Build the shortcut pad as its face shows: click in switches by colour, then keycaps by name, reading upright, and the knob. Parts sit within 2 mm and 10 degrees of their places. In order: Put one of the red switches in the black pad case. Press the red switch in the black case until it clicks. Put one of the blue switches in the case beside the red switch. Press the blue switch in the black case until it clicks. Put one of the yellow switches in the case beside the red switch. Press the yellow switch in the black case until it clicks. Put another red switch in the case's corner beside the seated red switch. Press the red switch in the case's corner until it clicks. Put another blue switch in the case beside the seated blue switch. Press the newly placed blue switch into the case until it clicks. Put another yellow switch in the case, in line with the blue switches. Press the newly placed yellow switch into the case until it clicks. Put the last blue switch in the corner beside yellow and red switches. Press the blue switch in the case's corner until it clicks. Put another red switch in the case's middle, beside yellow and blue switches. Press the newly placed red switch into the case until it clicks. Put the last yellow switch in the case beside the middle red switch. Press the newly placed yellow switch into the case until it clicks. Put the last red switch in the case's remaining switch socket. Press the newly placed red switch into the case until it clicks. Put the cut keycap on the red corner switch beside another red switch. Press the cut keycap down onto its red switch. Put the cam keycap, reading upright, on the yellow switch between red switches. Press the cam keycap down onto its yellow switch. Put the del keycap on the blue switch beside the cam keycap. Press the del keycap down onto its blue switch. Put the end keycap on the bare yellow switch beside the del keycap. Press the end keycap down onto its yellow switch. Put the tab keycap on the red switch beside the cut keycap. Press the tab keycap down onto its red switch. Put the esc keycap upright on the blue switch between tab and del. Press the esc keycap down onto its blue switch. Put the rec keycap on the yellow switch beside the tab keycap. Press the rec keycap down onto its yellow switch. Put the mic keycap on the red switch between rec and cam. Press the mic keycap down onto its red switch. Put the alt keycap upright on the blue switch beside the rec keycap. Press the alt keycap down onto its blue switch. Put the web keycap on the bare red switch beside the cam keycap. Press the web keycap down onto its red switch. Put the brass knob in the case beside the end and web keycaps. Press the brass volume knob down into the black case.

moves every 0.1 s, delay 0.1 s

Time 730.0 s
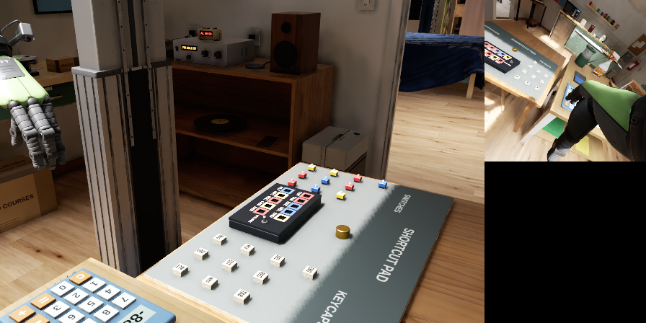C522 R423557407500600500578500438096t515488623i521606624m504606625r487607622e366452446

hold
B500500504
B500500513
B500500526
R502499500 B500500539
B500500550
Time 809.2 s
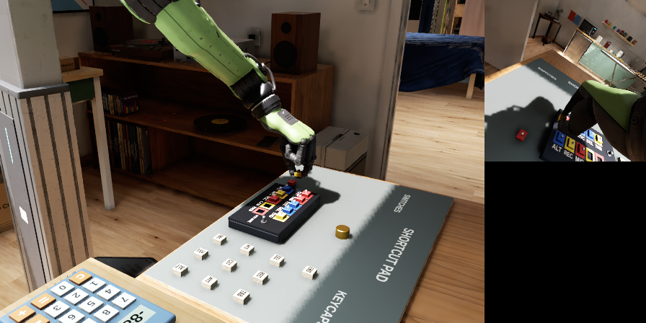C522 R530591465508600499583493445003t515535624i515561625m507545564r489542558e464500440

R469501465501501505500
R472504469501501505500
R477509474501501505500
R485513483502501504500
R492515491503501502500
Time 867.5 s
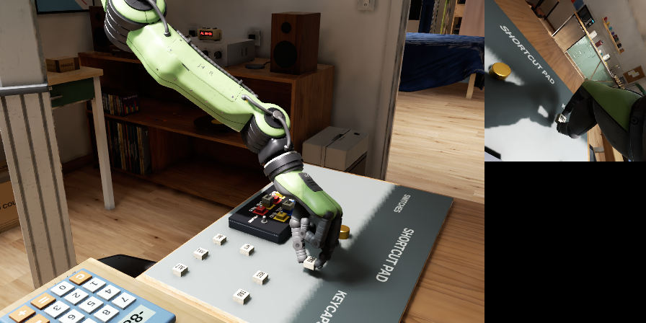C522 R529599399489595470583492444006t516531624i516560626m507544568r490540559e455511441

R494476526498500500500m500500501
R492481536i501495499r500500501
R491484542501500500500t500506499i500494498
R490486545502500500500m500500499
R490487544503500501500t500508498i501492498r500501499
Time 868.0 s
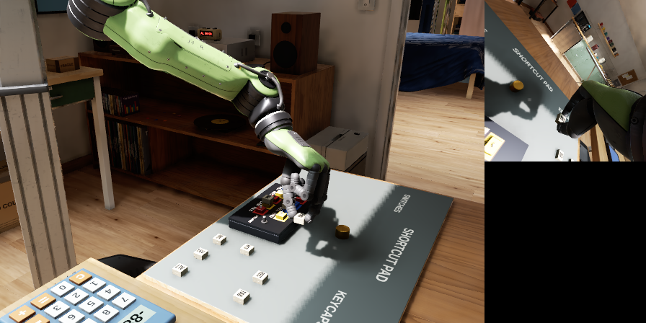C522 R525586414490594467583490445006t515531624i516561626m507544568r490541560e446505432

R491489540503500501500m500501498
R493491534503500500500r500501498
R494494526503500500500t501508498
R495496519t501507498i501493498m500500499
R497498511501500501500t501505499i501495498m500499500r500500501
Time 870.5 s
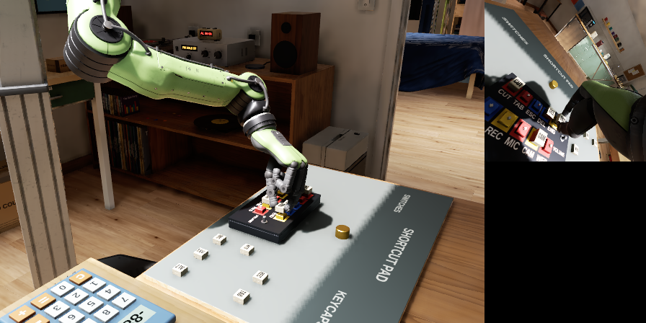C522 R520595436487595473581494442006t515531625i516560625m507544567r490541560e443523433

R500503500
hold
hold
R500500500
Rt501504499i500496499m500500501r500500501
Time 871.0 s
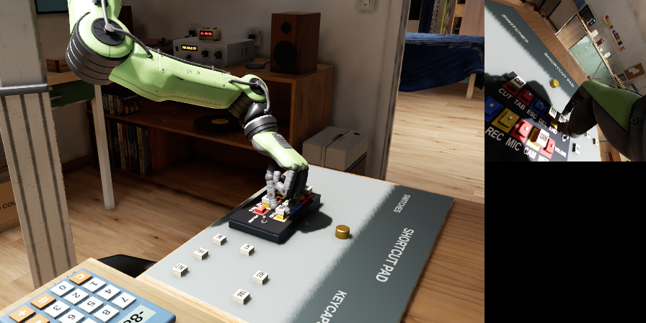C522 R520596436487595473581495442006t515531625i516560625m507544567r490541560e443524434

Rt500501500i500499500r500500501
Rt500499500i500501500m500500499r500500499
Rt500498500i500502500m500500499r500500499
Rt500497500i500503500
Rt500496500i500504500
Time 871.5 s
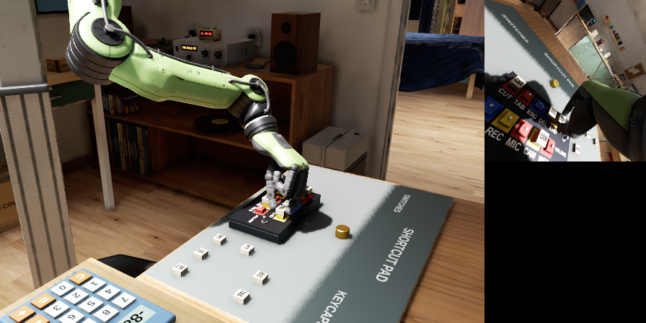C522 R520596435487595473581495442009t515530625i516562626m507544567r490541559e443524434

Ri499504500m500500502r500499503
Rm499500505r500499505
Rr500499505
Rm500500505
Rm500500502r500500502
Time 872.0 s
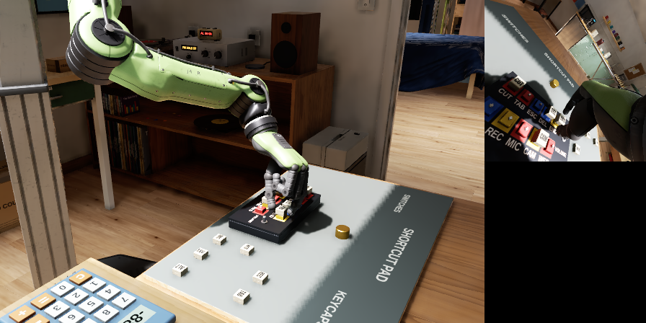C522 R520596435487595473581495442014t515526625i515567626m506543571r490540564e443524434

R499497500m500500502
R498494501
R495493504t500501500
R492493507500500500500
R491496509
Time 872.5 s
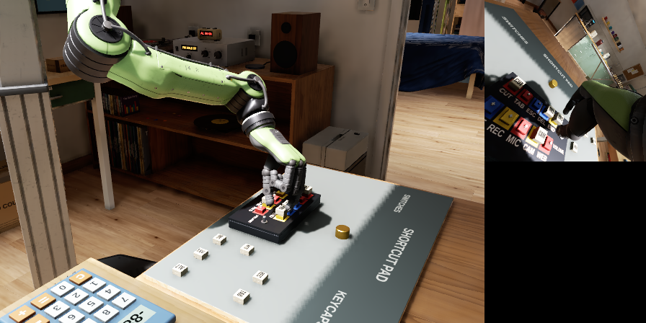C522 R519594437487595472581494442014t515526625i515567626m506543574r490540566e443523433

R491501507501500501500
R495506504
R498509500502500501500
R499511498
R499515497
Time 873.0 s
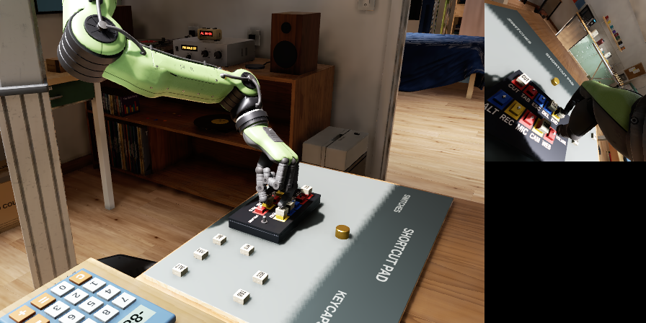C522 R516594439487596474581495442014t515527625i515568626m506543574r490540566e441523433

hold
hold
R498506499i500500501
R497496498499500500500
R496487490497500498500
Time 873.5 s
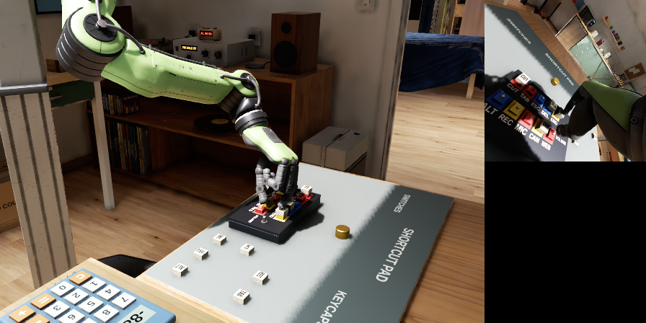C522 R516594438487595473581495442013t515527625i515567626m506543574r490540566e441523432

R493482483497499495500
R489489469497498494500
R487498456498498495500
R486503449500499496500
R486504448501500497500
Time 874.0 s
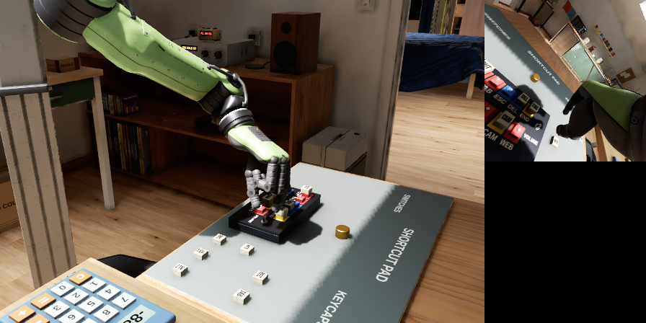C522 R511589421496595469582485444013t515527625i515567626m506543574r490540566e441505420

R486503448502500499500
R486503449503500500500
R486504449505501502500
R487506451507502502500
R490512461510501501500
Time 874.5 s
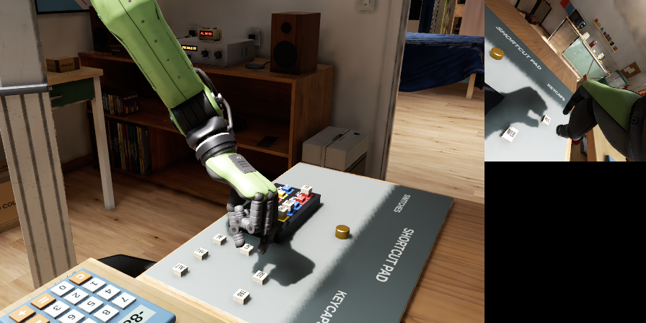C522 R504591393496597475581489443013t515527625i515567626m506543574r490540566e449484414

R492518473512499499500
R495520486511498497500
R498519495509498496500
R500513499506498497500
hold
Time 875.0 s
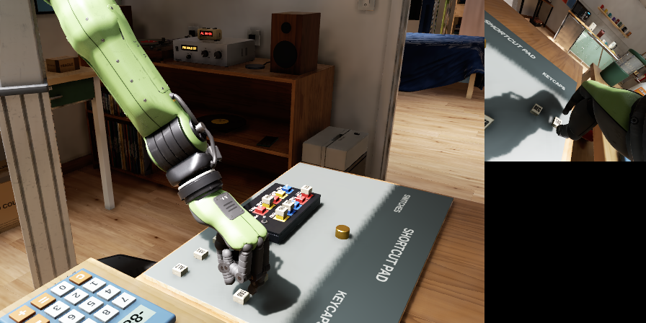C522 R501601384500600494582497443013t515527625i515567626m506543574r490540566e440494415

hold
hold
R501506501499499499500t501505500i501493500
R501513501498498499500t501506500i501492500
R500511500t500506500i501492500
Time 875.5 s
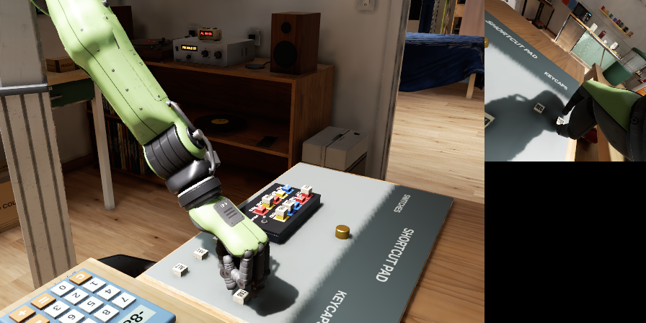C522 R501603384501600494583496444009t515529625i515563626m506543574r490540566e439497416

R500505500499499500500t500505499i501492499
Ri501493498
Rt500508497i501491496m500500497r500500497
hold
Rm500500497r500500497
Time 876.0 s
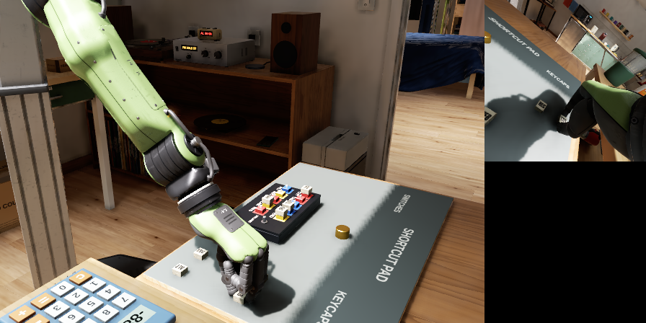C522 R501605384501600493584495446006t515531624i516559626m506543572r490540564e437501418

Ri501493498m500500497r500500497
R500499500
R501489500497501502500m500500497r500500497
R502478502494502504500
R505470511491503504500t501508498i501492498m500500497r500501498
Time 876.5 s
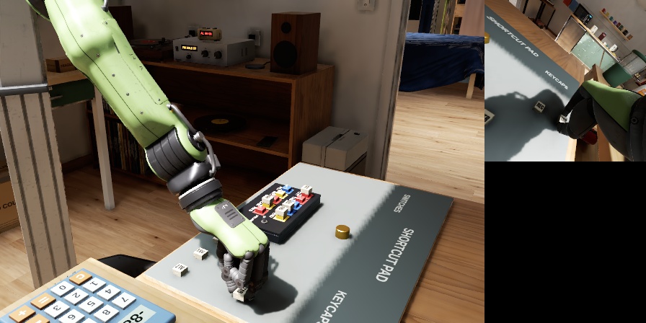C522 R502602384499600490583495445006t515531624i516560626m506544568r490540560e438499417

R509469523490503503500
R513479537492501500500
R517491546496499497500m500501498r499501499
R519497549500498495500
R520499550501498495500
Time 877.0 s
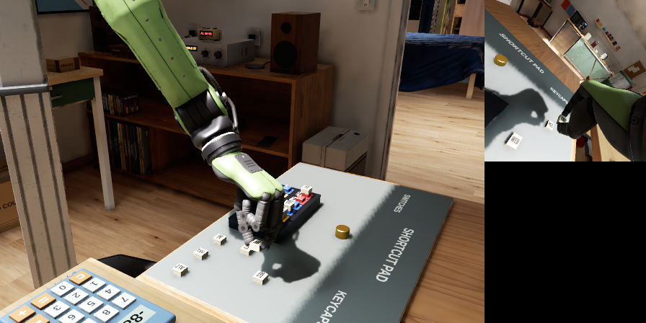C522 R509591400499597478582488444006t515531624i516560626m507544565r490542558e449484414

R521499550502499496500
R522499550502499496500
R523498550503499497500
R523498550503499498500
R522498549504500499500
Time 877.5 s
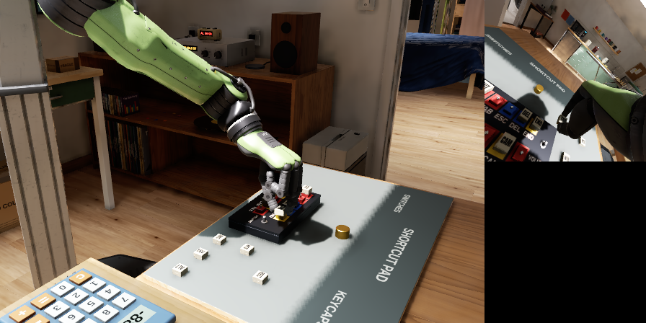C522 R520590428506598482582485445006t515531624i516560626m507545564r489542558e443503420

R521499548504500500500
R520500544505500501500
R517503537505500501500
R512509525504500502500
R506513514503500502500
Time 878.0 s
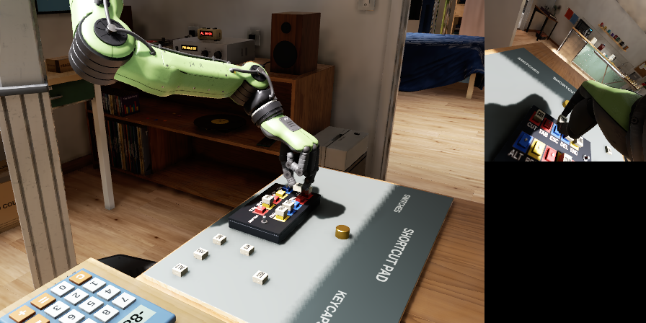C522 R531591451505599490582490444006t515531624i516560626m507545564r489542558e444524435

R502509506
hold
R500500500500500500500
hold
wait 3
R500501499
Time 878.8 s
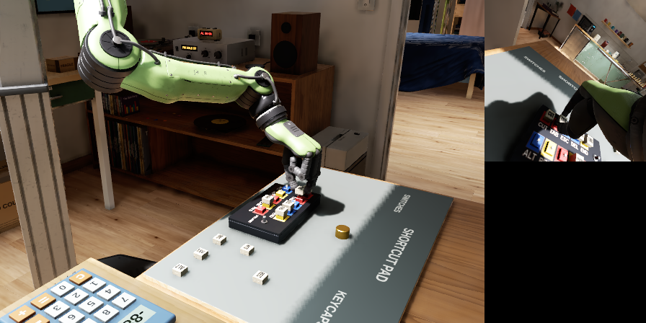C522 R532594453503600492582493444006t515531624i516560626m507545564r489542558e445529440

R500502499
R501504500
R501505500500500501500
R500504500
hold
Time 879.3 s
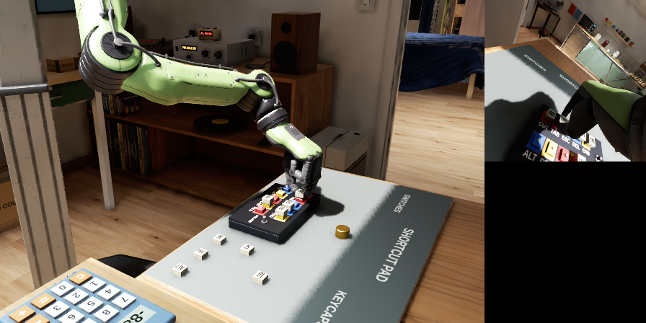C522 R532596453502600492582494444006t515531624i516559626m507545564r489542558e445529441

hold
hold
Rt501504499i501496499
Rt499500500i500499500
Rt500498500i500501500
Rt500497500i499503500
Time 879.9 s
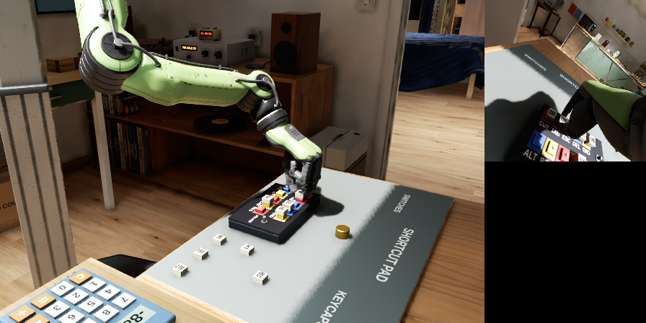C522 R532596453502600492583494444007t515530624i516560626m507545564r489542558e445530441

Rt500496500i499504500
Rt500496500i499507500m500500502r500499502
Rt500499500i500505499m500498504r500499505
Rm500498505r500499506
Rm500500503r501499505
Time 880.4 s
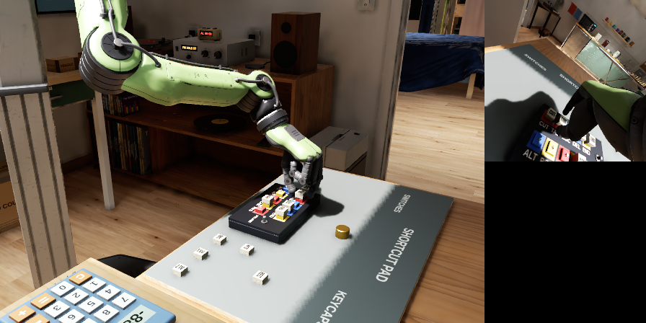C522 R532596453502600492583494444015t514526624i515567626m507544566r489541560e445530441

Rm500500502r501499503
R499498500m500500502r500500502
R499495500
R497493502500500499500i500499500m500500502r500500501
R492492505m500500502
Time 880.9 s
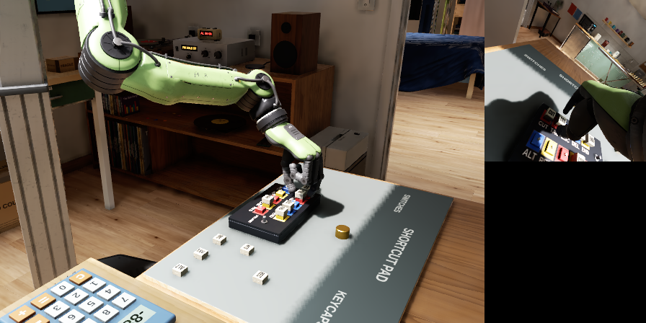C522 R532595453502600491582493444014t515526624i515568625m507543571r490540565e445529440

R489494506m500500502
R489499506501500501500m500500502
R492504504m499501502
R496508501501500501500
R498511498501500501500
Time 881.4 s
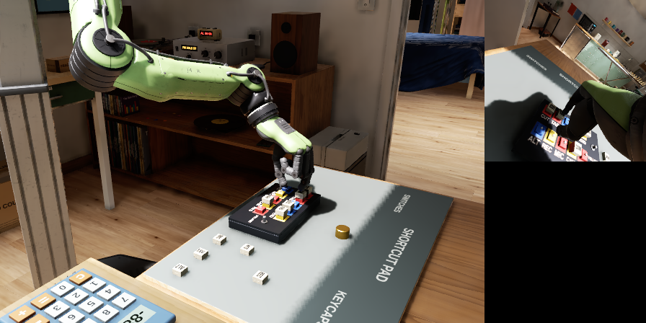C522 R527594455502600493582494444014t515526624i515567625m506543574r490540566e442528438

R498514496
R498515496
R498515496i500500501
hold
Ri499502502
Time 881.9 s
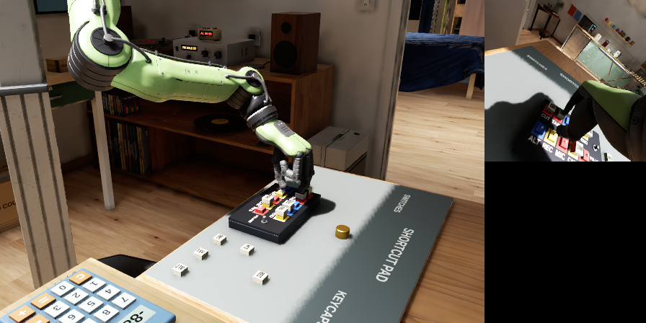C522 R528595455503600494583494444013t515526624i515565624m506543574r490540566e442528438

R496515498i499503502
R496510498i499504502
R496502498499501502500i499505502
R496494497499497500500
R496488498500490496500i499504501
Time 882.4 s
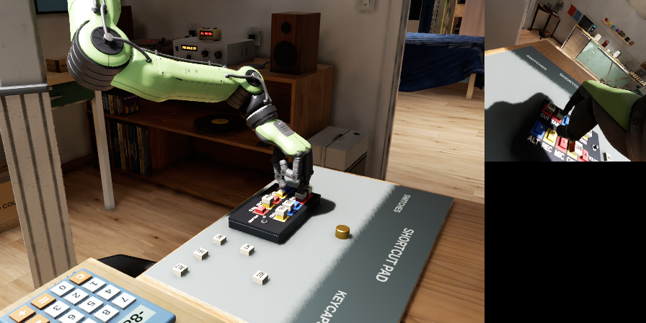C522 R527594455503600493583494444014t515526624i515566626m506543574r490540566e442527437

R493487497501485494500i500499499
R490490493502483495500
R488495490503482498500i500498499
R488498488504482501500
R488499488505482503500
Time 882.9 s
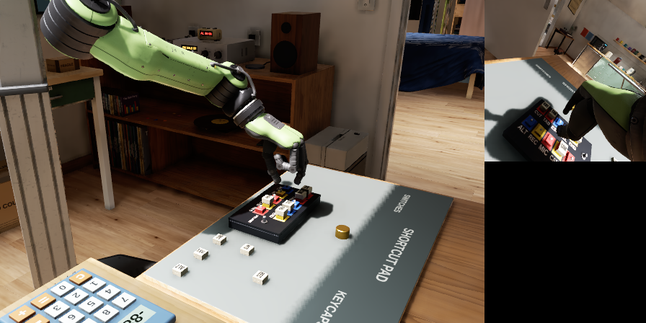C522 R523589451511599497594488467014t515526624i515567626m506544574r490540566e440509423

R488500488505483506500
R488500488504484508500
R489500488504484510500
R490501489504485511500
R491501489504485511500
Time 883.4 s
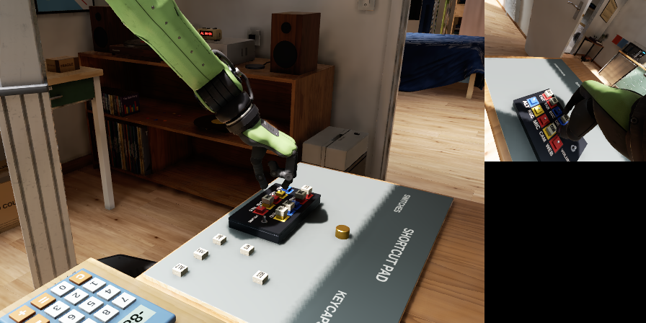C522 R517589445499600507600501498014t515526624i515567625m506544574r490540566e453485416

R490501488504485509500
R488501487505484508500
R485501484505483505500
R483501482505482502500
R480502481504482500500
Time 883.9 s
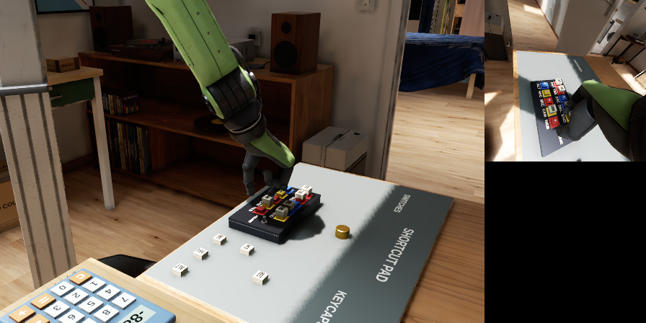C522 R510590438481597512595515528014t515526624i515567625m506544574r490540566e461477417

R478501480503482498500
R477501479502482496500
R477501479502483495500
R477501478501483493500
R476502478500483492500
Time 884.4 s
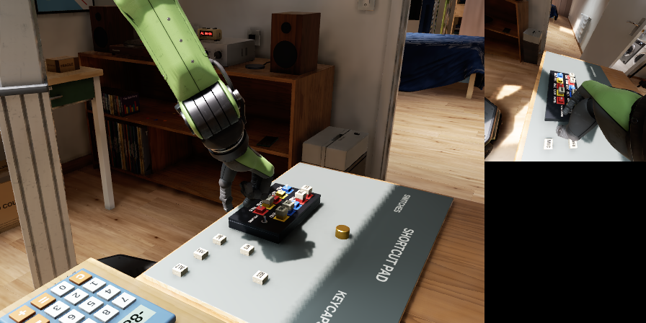C522 R498591427481598511580509559014t515526624i515567625m506544574r490540566e454480415

R475503479499484491500
R475504479498485490500
R478508481496487489500
R483515487493490487500
R488519493491493487500
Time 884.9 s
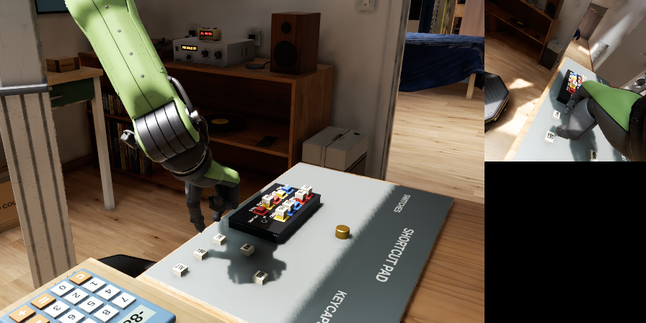C522 R486593415497600505561498579014t515526624i515567625m506544574r490540566e444485413

R494520497491495487500
R497516500493497490500
hold
hold
R501500500500500500500
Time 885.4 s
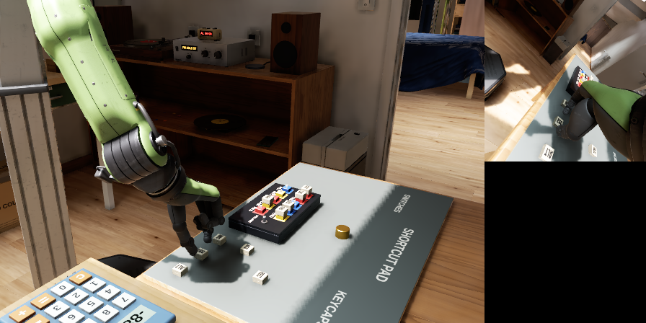C522 R483601412516598493553498584014t515526624i515567625m506544574r490540566e434493414

hold
R500503500499501499500t500505500i500495500
R500510500498503497500
R500512500497504496500t500505500i500494500
R499507500t500504500i500494500
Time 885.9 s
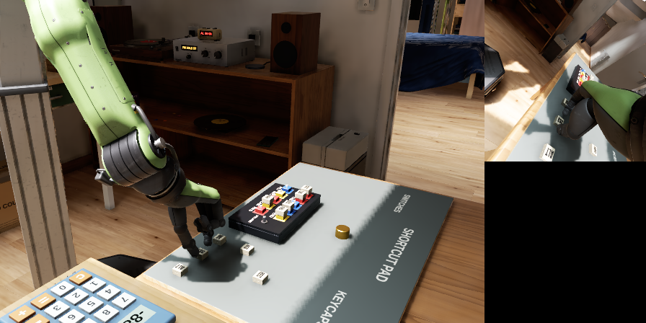C522 R484603412518598491555498583009t515530624i515564626m506544574r490540566e433495415

R500502500499501499500t500499500i500498500
Rt501504499i501495498m500500499r500500499
Rt501507498i501493497m500500497r500500497
hold
Rt501507498m500500497r500500497
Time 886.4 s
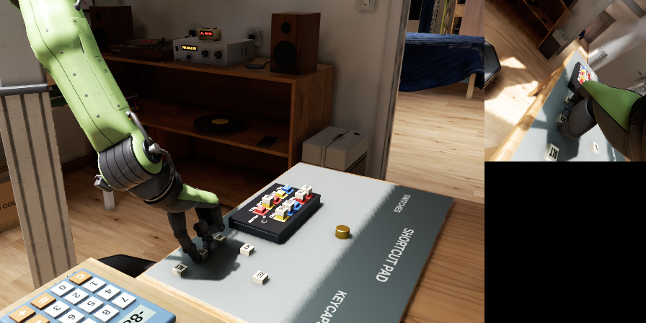C522 R484605412520597488557498582006t515531624i516560625m506544573r490540565e431497415

Rm500500497r500500497
R500496500502501503500
R501488500506502507500m500500497r500500497
R503480500509503511500i501495499m500500497r500501498
R504477500509504513500t501505499i500496499m500500497
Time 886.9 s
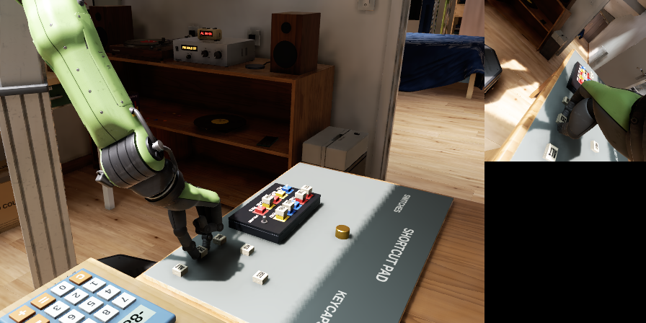C522 R484603412515598491558498581006t515531624i516560625m506544569r490540560e433494415

R508477504509506514500m500500499r500501500
R513479509508508514500
R519485513506510513500m500500501r500500501
R524491518503513511500
R526496520500515509500
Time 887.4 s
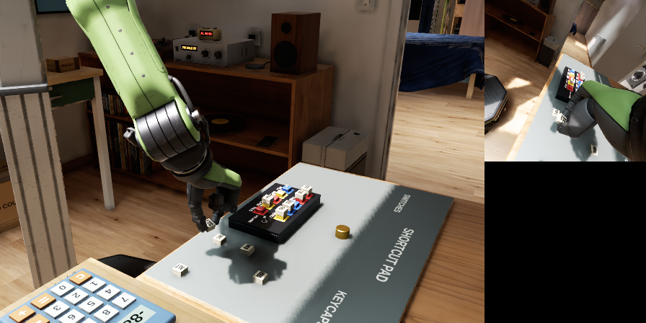C522 R489592416490599507569502573006t515532624i515561625m506544567r490541559e446484414

R526498520498516507500
R525499520497516506500
R524500519496516504500
R523500519495517503500
R522499518494517501500
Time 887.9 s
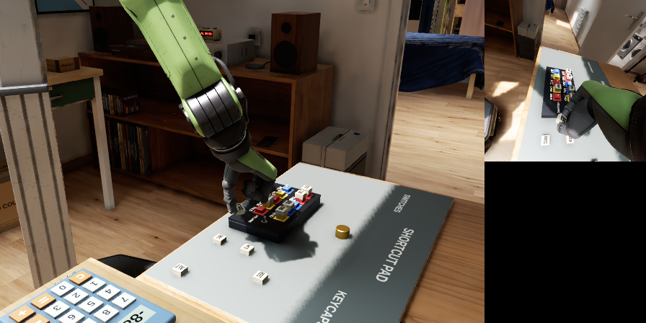C522 R502591426479598508586514550006t515532624i515561625m506544568r490541560e457479416

R520499517494516498500
R518499515493516496500
R514499513493515493500
R511499511494514491500
R509499510495513489500
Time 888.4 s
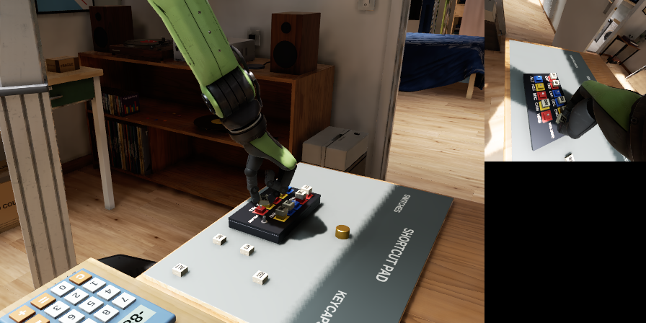C522 R513591435485599502597514520006t515532624i515561625m506544568r490541560e462476417

R510499509495513488500
R509499509495513489500
R510499510494514490500
R511500511494515492500
R511500511494516494500
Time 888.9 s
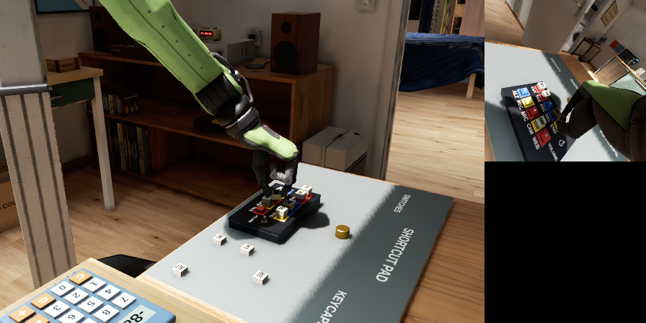C522 R518590440504600493600496493006t515532624i515561625m506544568r490541560e448490416

R512501511494516496500
R514501511495517499500
R514502510495517501500
R514503509496517504500
R512506507497516506500
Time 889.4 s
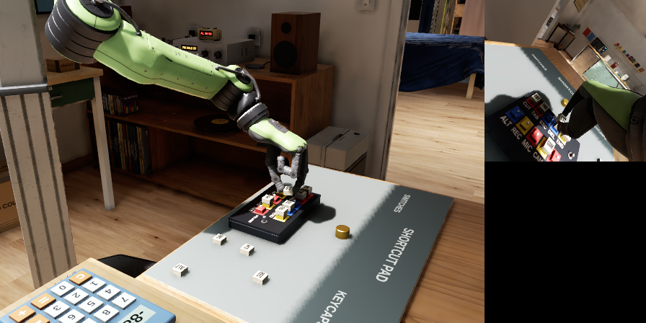C522 R525591445504598482593489464006t515532624i515561625m506544568r490541560e441516427

R508509505498516507500
R504508502499512506500
R502504501
R500500499500501501500
R499499499
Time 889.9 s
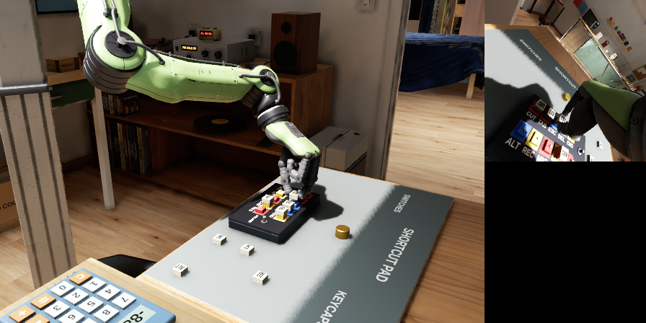C522 R528594448490597480583497444006t515532624i515561625m506544568r490541560e447529441

hold
hold
R500501499500500501500
R500503499500501501500
R500504499
